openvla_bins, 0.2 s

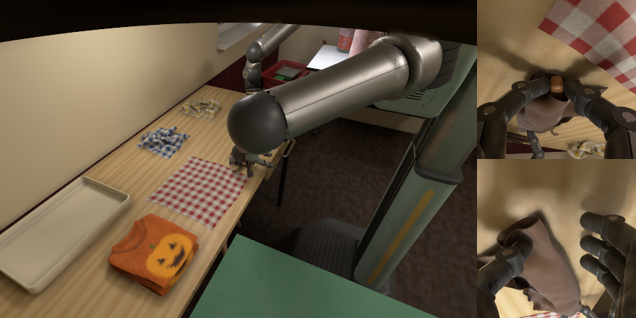R 76 -129 1155, 9 93 36, 93 5 -36, 45, tips 0 -32 145, 23 30 147, 0 30 147, -23 31 147. L 22 16 991, -1 39 92, -100 8 -5, 12, tips 0 16 145, 23 -102 130, 0 -13 146, -23 -98 133. Base. Camera 1446, 1 -77 -64

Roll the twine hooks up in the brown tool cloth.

128 128 128 128 128 128 92 128 128 128 128 128 128 128 128 128 128 128 128 128 128 128 128 128 128 0 128 119 123 128 133 132 128 142 121 128 133 132 128 128 128
